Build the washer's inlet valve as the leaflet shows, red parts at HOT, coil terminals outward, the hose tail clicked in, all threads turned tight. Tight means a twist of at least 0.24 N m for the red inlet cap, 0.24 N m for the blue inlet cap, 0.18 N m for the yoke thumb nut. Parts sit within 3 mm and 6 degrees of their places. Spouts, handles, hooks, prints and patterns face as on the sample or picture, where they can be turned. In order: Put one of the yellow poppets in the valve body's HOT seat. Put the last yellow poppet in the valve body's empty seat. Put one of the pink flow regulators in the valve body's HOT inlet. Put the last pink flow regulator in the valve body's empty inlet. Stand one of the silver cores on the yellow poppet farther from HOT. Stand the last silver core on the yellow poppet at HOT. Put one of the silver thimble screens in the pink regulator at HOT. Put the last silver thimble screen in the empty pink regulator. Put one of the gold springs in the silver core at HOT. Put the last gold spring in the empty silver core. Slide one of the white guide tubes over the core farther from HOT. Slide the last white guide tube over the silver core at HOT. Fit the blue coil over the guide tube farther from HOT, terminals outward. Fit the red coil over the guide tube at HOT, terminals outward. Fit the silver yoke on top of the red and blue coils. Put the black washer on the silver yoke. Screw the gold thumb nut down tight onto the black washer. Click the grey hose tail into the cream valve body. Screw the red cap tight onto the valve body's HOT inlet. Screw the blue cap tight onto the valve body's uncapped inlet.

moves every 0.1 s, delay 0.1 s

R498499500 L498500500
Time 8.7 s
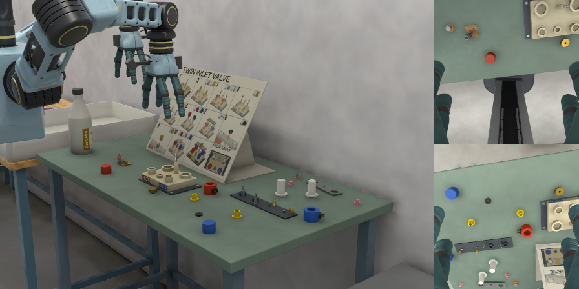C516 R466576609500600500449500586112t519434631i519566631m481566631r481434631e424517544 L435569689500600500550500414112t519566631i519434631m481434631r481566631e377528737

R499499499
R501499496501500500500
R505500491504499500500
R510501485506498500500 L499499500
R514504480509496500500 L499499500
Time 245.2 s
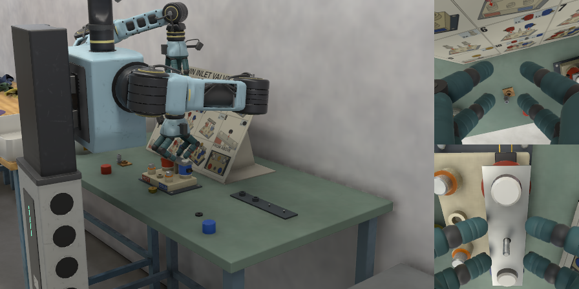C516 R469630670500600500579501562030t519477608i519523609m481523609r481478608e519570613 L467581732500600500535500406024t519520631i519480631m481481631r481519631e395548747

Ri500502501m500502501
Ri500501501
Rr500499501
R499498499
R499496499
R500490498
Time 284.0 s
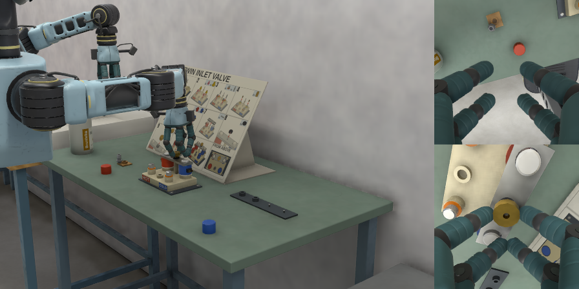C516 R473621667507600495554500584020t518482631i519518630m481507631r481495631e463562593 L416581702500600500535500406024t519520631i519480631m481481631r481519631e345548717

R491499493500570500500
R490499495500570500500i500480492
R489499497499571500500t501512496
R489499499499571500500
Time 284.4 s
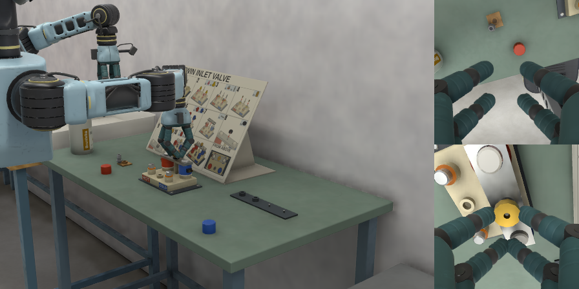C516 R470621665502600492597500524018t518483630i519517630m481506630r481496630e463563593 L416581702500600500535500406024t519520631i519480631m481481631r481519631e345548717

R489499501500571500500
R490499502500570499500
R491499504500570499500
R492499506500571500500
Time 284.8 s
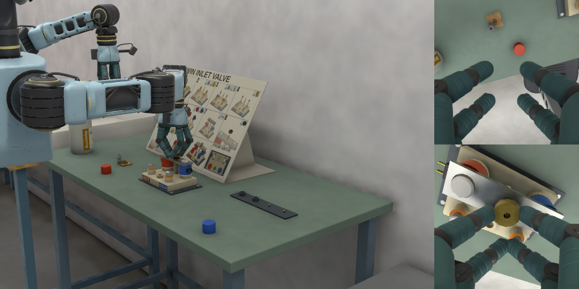C516 R467621666495600493586500450018t519483630i519517630m481506630r481496630e462564593 L416581702500600500535500406024t519520631i519480631m481481631r481519631e345548717

R494499507500571500500e499506501
R496499508500571500500
R498499508500571500500
R500499509500571500500
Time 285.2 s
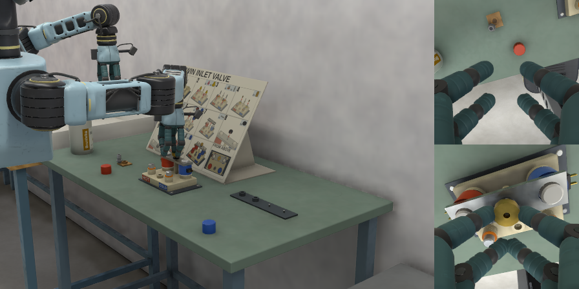C516 R465621668492600498527500404018t519483630i519517630m481506630r481496630e462565593 L416581702500600500535500406024t519520631i519480631m481481631r481519631e345548717

R502499508500571500500
R503499508500570500500
R505499507500570500500
R507499506500571500500
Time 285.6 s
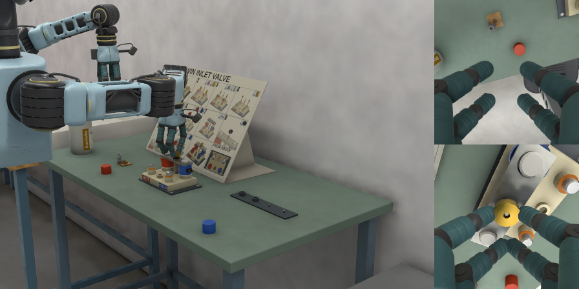C516 R465621672492600504452500412018t519483630i519517630m481506630r481496630e463565593 L416581702500600500535500406024t519520631i519480631m481481631r481519631e345548717

R508499504500571500500
R509499502500571499500
R509499500500571499500
R510499498500571500500
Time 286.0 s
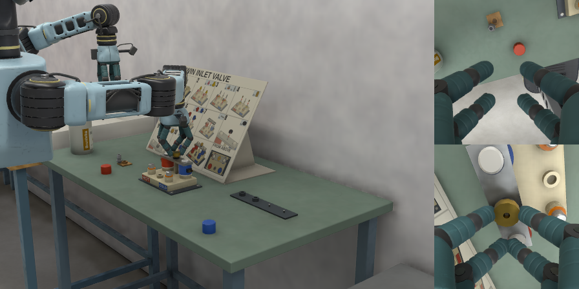C516 R468621674497600508404500471018t519483631i519517630m481506630r481496630e463565593 L416581702500600500535500406024t519520631i519480631m481481631r481519631e345548717

R509499496500571500500
R509499495500571500500
R508499493500571500500
R507499492500569500500t499512495i501480491
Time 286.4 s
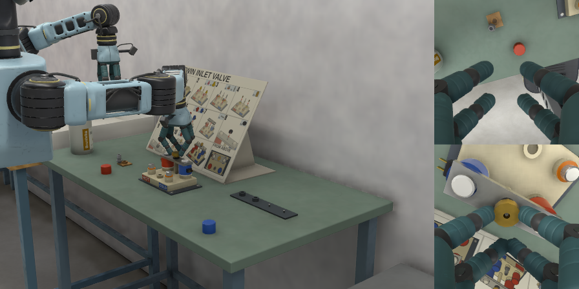C516 R471621673504600507411500546018t519483631i519517630m481506630r481496630e463564593 L416581702500600500535500406024t519520631i519480631m481481631r481519631e345548717

R505499491500560500500i501480491
R503499492500548499500i501480491
R502499494500530499500i501480492
R501499497500516500500i501480492
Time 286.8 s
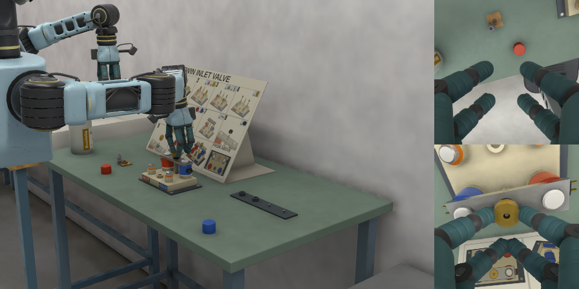C516 R473622671508600503460500592018t518483630i519517630m481506630r481496630e463564593 L416581702500600500535500406024t519520631i519480631m481481631r481519631e345548717

R500499498i501480492
Ri501480492
Ri501480492
Ri501480492
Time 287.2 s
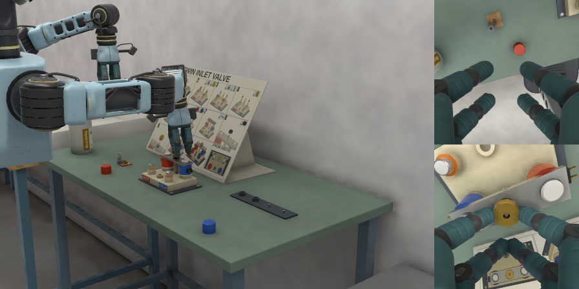C516 R473622671508600502473500596018t518483630i519517630m481506630r481496630e463564593 L416581702500600500535500406024t519520631i519480631m481481631r481519631e345548717

Rt500509497i501485494m500485493r500515492
R500498498t500503499i500495498m500495498r500505498
Rt500499500i500501500m500501500r500499500
Rt500497500i500503500m500503500r500497500
R500498499500498500500t500495500i500505500m500505500r500495500
R499497500500489500500t500491500i500508500m500514500r500484500
R498497502500477500500t501495500i500506500
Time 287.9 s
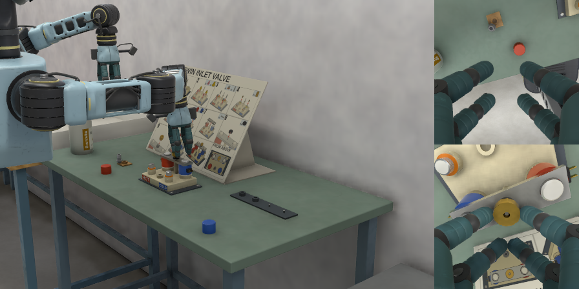C516 R473621671508600502473500596024t518480631i519520631m481509631r481493631e463564593 L416581702500600500535500406024t519520631i519480631m481481631r481519631e345548717

R496498504500460500500t501500500i500501500m500511500
R494499505501446500500r500494500
R493499505501437500500
R492499504501432500500
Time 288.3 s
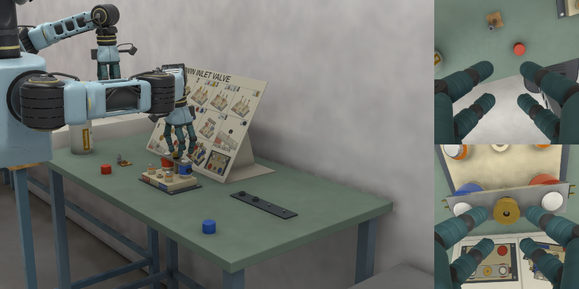C516 R472621672507600505441500581032t519476631i519524631m481522631r481479631e463564593 L416581702500600500535500406024t519520631i519480631m481481631r481519631e345548717

R490499503500431500500r500499500
R489499502500430500500
R489499500500430500500
R489499498501429500500
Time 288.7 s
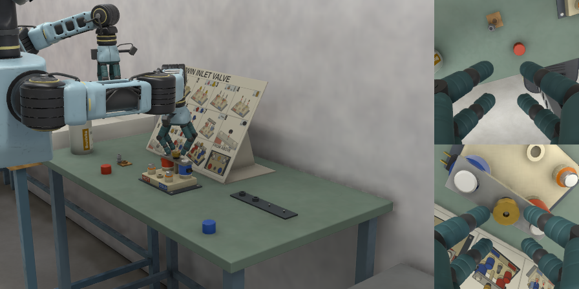C516 R470621674502600508402500519030t519477631i519524631m481523631r481477631e463564593 L416581702500600500535500406024t519520631i519480631m481481631r481519631e345548717

R490500495501429500500
R491500493501429500500
R492500491500430501500
R493499491500430500500
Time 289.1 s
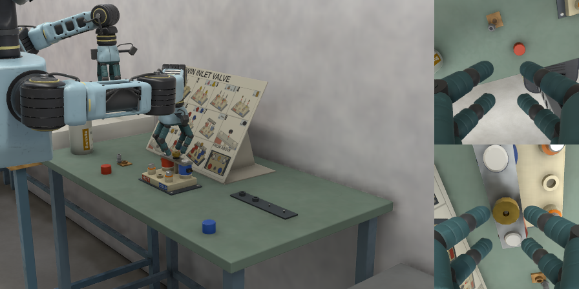C516 R466621673496600507416500445030t519477631i519524631m481523631r481477631e463565593 L416581702500600500535500406024t519520631i519480631m481481631r481519631e345548717

R494499490500430500500
R496499489500429500500
R499499488500429500500
R501500488500429501500
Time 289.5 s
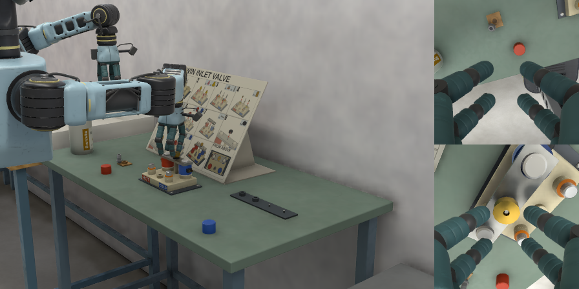C516 R464621671492600502478500402030t519477631i519524631m481523631r481477631e463565593 L416581702500600500535500406024t519520631i519480631m481481631r481519631e345548717

R503500488500430501500
R504499489500430501500
R506499490500430500500
R507499492500429500500
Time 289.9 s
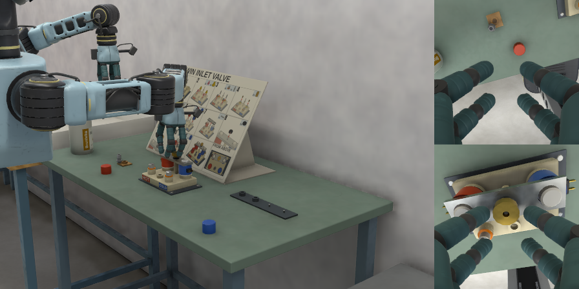C516 R465621668492600496544500410030t519477631i519524631m481523631r481477631e462564593 L416581702500600500535500406024t519520631i519480631m481481631r481519631e345548717

R508499494501429500500
R509499495500429500500
R510499497500430500500
R510500499500430500500
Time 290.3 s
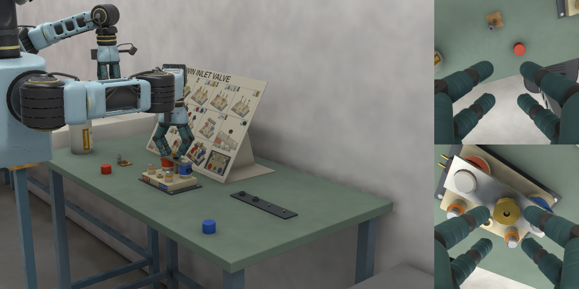C516 R468621665498600492597500476030t519477631i519524631m481523631r481477631e462563593 L416581702500600500535500406024t519520631i519480631m481481631r481519631e345548717

R509500501500430501500
R509499503500429500500
R508499505500429500500
R507499506500431500500
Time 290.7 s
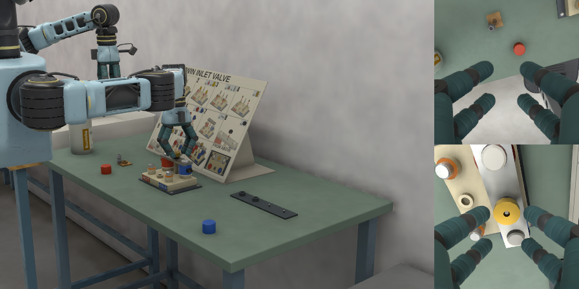C516 R471621665504600492591500542030t519477631i519524631m481523631r481477631e462562593 L416581702500600500535500406024t519520631i519480631m481481631r481519631e345548717

R505500505500440500500
R503501505500452500500
R501501502500470500500
R500500501500484500500
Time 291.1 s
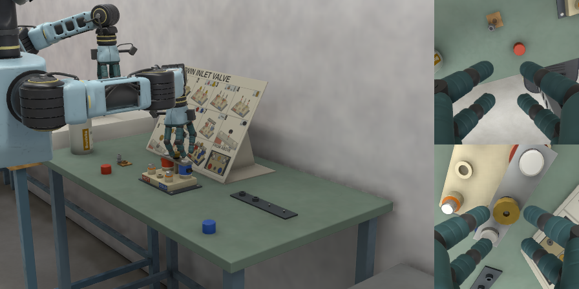C516 R473621668508600497535500594030t519477631i519524631m481523631r481477631e462562593 L416581702500600500535500406024t519520631i519480631m481481631r481519631e345548717

hold
hold
hold
hold
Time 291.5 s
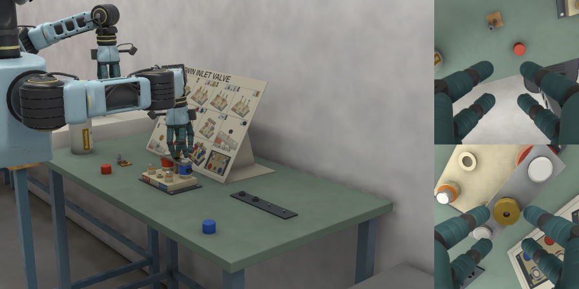C516 R473621669509600498522500598030t519477631i519524631m481523631r481477631e462562593 L416581702500600500535500406024t519520631i519480631m481481631r481519631e345548717

R499500498t500504500i500496500m500495500r500505500
R499501498
Ri500496500r500505500
Rt500504500i500496500m500495500r500505500
Ri500496500m500495500r500505500
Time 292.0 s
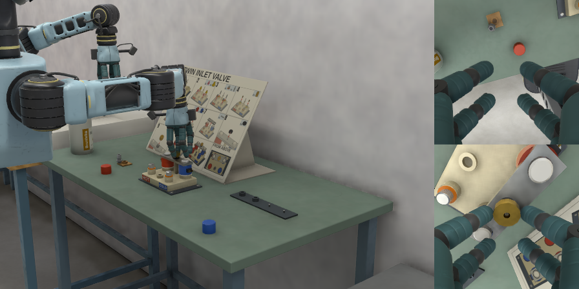C516 R473621668509600498522500598024t519481631i519520631m481519631r481481631e462562593 L416581702500600500535500406024t519520631i519480631m481481631r481519631e345548717

Rt500499500i500501500m500495500r500505500
Rt500498500m500495500r500505500
Rm500495500r500505500
Rm500495500r500505500
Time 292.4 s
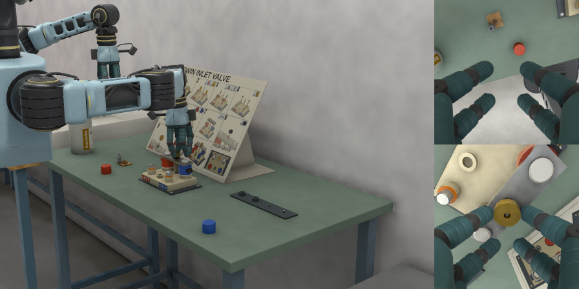C516 R473621668509600498522500598023t519481631i519520631m481514631r481486631e462562593 L416581702500600500535500406024t519520631i519480631m481481631r481519631e345548717

Rm500495500r500505500
Rm500495500r500505500
R500499498500502500500m500495500r500505500
R499499497500511500500t500502499i500496499m500497498r500504498
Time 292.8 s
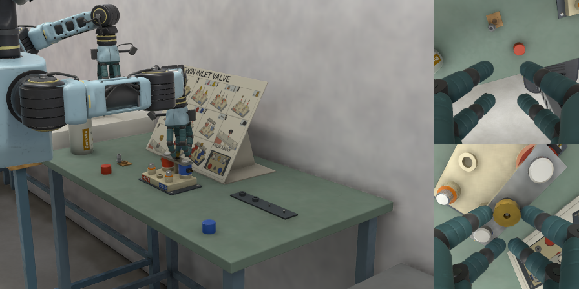C516 R473621668509600498522500598025t519480631i519521631m481508631r481492631e462562593 L416581702500600500535500406024t519520631i519480631m481481631r481519631e345548717

R499499495501523500500t500508498i500488497m500490495r500511495
R497499493501540500500t500504501i500496501m500497500r500503500
R495499492500554500500t500499501i500499500m500499500r500502500
R493499491500563500500t500504498i500492497m500491496r500510495
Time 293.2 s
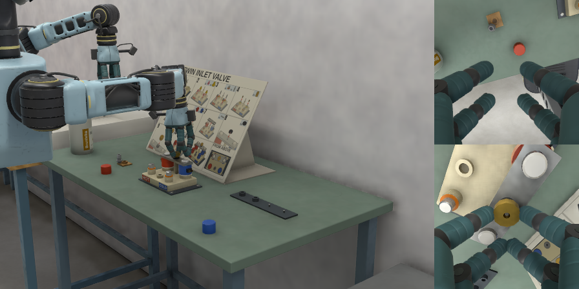C516 R473621668508600496541500591020t519482631i519518631m481507631r481494631e463562593 L416581702500600500535500406024t519520631i519480631m481481631r481519631e345548717

R492500492500568500500t500510495i500483492m500483490r500518490
R491500493500570500500t500512495i500480491m500480488r500521488
R490499494500570500500
R489499496499570500500t500512495i500481492m500480489
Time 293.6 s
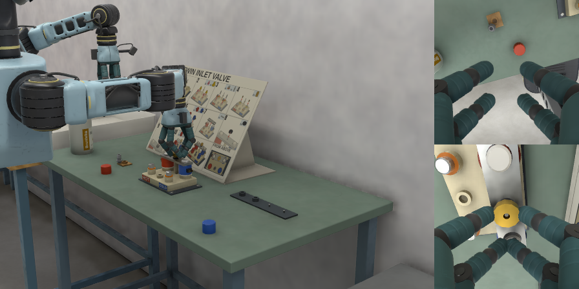C516 R471622666503600492591500542018t519483630i519517630m481506630r481495631e463563593 L416581702500600500535500406024t519520631i519480631m481481631r481519631e345548717

R489499498499571500500
R489499501500571500500
R490499502500571499500
R491499504500570499500
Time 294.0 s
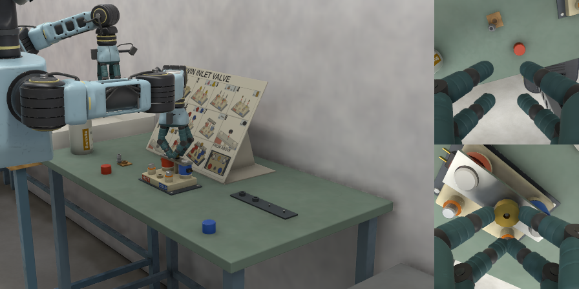C516 R467622665497600492594500467018t519483630i519517630m481505630r481495631e462564593 L416581702500600500535500406024t519520631i519480631m481481631r481519631e345548717

R492499506500570500500e499505500
R494499507500571500500e499506500
R495499508500571500500e499505500
R497499508500571500500e499505502
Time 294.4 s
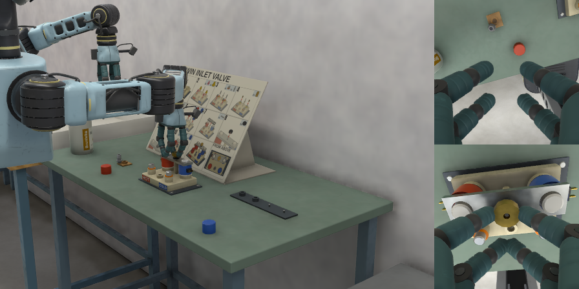C516 R465622668492600496544500410018t519483630i519517630m481505630r481495631e462565593 L416581702500600500535500406024t519520631i519480631m481481631r481519631e345549717

R499499508500570500500e499504502
R501499508500570500500e499503501
R503499508500571500500e499500502
R505499507500571499500
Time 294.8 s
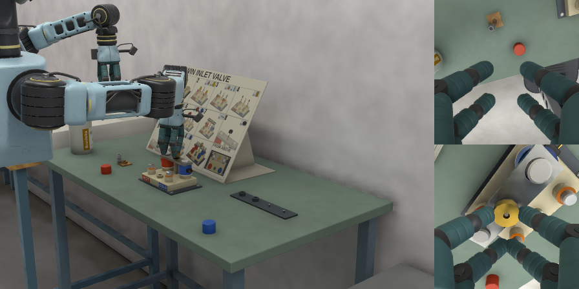C516 R465622671491600502469500405018t519483630i519517630m481505630r481495631e462566593 L417581702500600500535500406024t519520631i519480631m481481631r481519631e345548717

R506499506500571499500
R508499504500571499500
R509499502500571500500
R509499500501571500500
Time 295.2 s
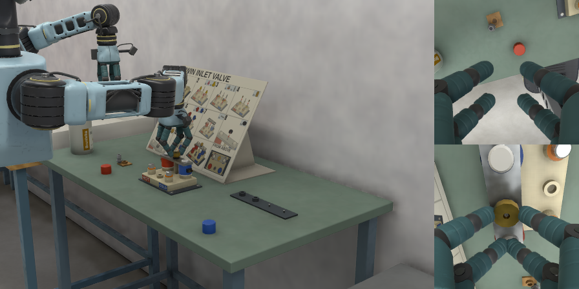C516 R467622673496600507411500453018t519483630i519517630m481505630r481495631e462566593 L416581702500600500535500406024t519520631i519480631m481481631r481519631e345548717

R509499499501571500500
R509499497500570499500
R509499495500570500500
R508499493500571500500
